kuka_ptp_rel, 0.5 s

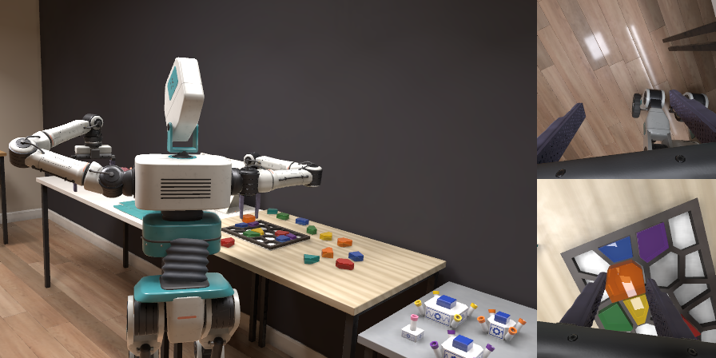R joints 91 74 -85 119 -87 94 -134, 383 -337 79, 1 1 -100, -2 -100 -1, 59. L joints 142 72 -111 121 -61 106 -115, 320 320 227, 0 0 -100, 24 -97 0, 128. Torso joints 282. Base. Camera -1645 178 656, 94 -28 -19, -27 -96 5

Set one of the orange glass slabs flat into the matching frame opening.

R: PTP_REL {A1 -3.30, A2 2.84, A3 -1.49, A4 1.77, A5 -2.92, A6 -3.76, A7 -1.23}
R: GRIP(51.5)
L: PTP_REL {A1 0.05, A2 0.04, A3 0.02, A4 0.06, A5 0.02, A6 0.02, A7 0.04}
